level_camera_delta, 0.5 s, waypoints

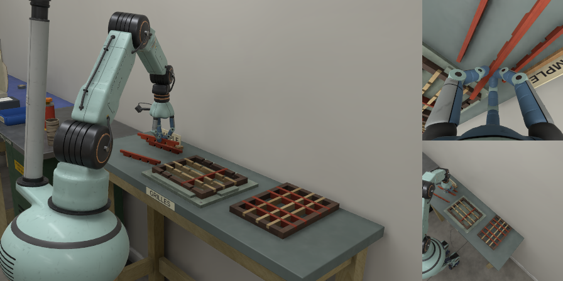R -177 551 1637, -1 100 1, 52 0 85, 3, tips 0 -14 145, 4 5 145, -6 5 144. Base. Camera 633, 1 32 95, 100 -3 0

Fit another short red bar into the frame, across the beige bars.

R550500435499430501534t500530479i466478463m531481468 B500500500
